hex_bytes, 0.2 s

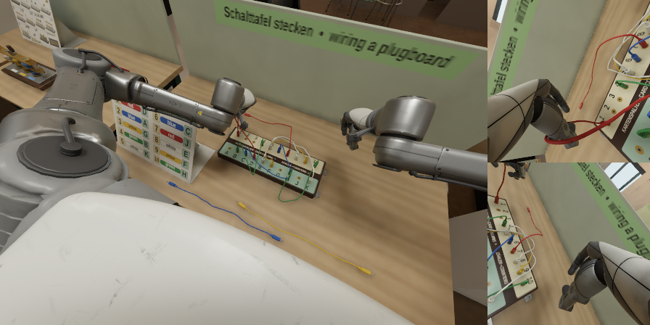R 335 472 369, 19 98 1, -6 0 100, 12, tips 16 31 122, 18 71 123, 7 47 80, -11 43 71. L -19 516 531, -31 90 32, -71 0 -70, 12, tips 16 -31 122, 18 -71 124, 7 -47 80, -11 -43 71. Base. Head 27 59. Camera 1499, 0 86 51, 100 0 0

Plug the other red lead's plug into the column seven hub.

803805800800800800E348008008008008008008008008008008008007FD7FF805800800800E17800800800800800800800800800800800800801B0D800800800
